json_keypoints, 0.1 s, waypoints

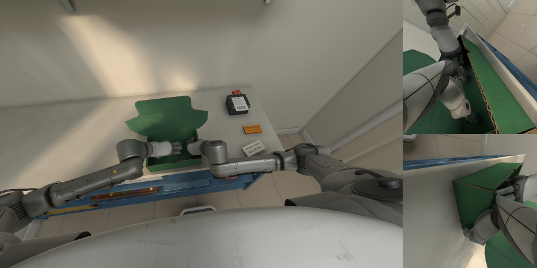R 503 -45 833, 81 -19 -56, -5 92 -38, 13, tips 17 38 132, 25 70 137, 6 64 135, -12 57 131. L 464 112 817, 36 -1 -93, -10 99 -5, 92, tips 10 3 133, 23 -105 135, 7 -104 135, -11 -105 131. Base. Head -8 56. Camera 120 -9 1478, 55 -8 -83, -14 -99 0
{"right": {"points": [406.5, -22.3, 899.7, 504.2, -60.1, 838.9, 502.7, -29.8, 826.5], "thumb": [16.6, 37.8, 132.0], "index": [24.9, 70.0, 137.1], "middle": [5.9, 63.5, 135.3], "ring": [-11.8, 56.6, 130.8]}, "left": {"points": [421.6, 112.8, 929.1, 458.6, 167.3, 814.4, 469.9, 56.5, 819.6], "thumb": [9.8, 3.4, 133.2], "index": [22.9, -104.7, 134.9], "middle": [6.6, -103.9, 135.4], "ring": [-11.4, -105.5, 131.5]}, "base": [0.0, 0.0, 0.000], "head": [-0.140, 0.979]}

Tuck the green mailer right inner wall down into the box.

{"right": {"points": [410.9, -23.9, 896.9, 507.6, -64.5, 836.5, 507.0, -36.0, 824.4], "thumb": [16.9, 38.4, 131.9], "index": [24.9, 67.8, 136.5], "middle": [6.0, 62.1, 134.7], "ring": [-11.7, 56.6, 130.6]}, "left": {"points": [423.4, 113.8, 918.8, 458.7, 166.9, 803.5, 470.7, 59.0, 808.7], "thumb": [9.6, 1.5, 133.5], "index": [25.3, -103.3, 135.4], "middle": [6.6, -104.1, 135.4], "ring": [-11.3, -105.7, 131.5]}, "base": [-0.1, 0.1, 0.000], "head": [-0.140, 0.976]}
